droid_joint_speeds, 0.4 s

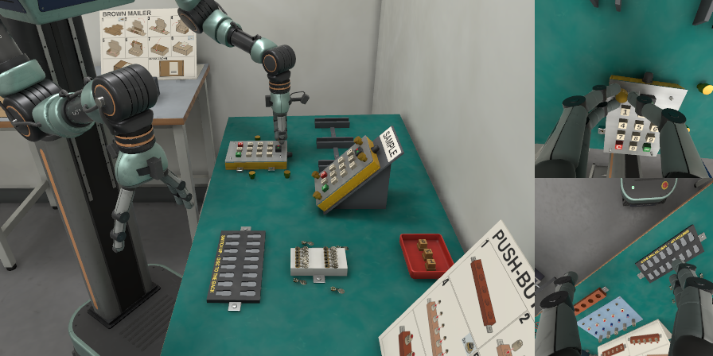R joints 14 -7 100 -7 -114 -91, 476 -203 202, 0 0 -100, 0 100 0, 126, tips 0 -75 146, 12 74 147, -12 74 147. L joints -21 34 100 32 -77 136, 309 402 53, 0 0 -100, 64 -77 0, 8, tips 0 13 145, 12 -13 146, -12 -12 147. Torso joints 889. Base. Camera 1031 -570 679, -53 66 -54, 79 61 -4

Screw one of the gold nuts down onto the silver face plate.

[0.00, 0.00, 0.00, 0.00, 0.00, 0.00, 0.00, 0.000, 0.000, 0.000, 0.000, 0.000, 0.000, 0.000, 0.000, 0.000, -0.02, 0.01, 0.02, 0.00, 0.02, -2.16, 1.00, 0.000, -0.006, -0.002, 0.000, 0.006, -0.001, 0.000, 0.006, -0.002, 0.000, 0.000, 0.000, 0.000]
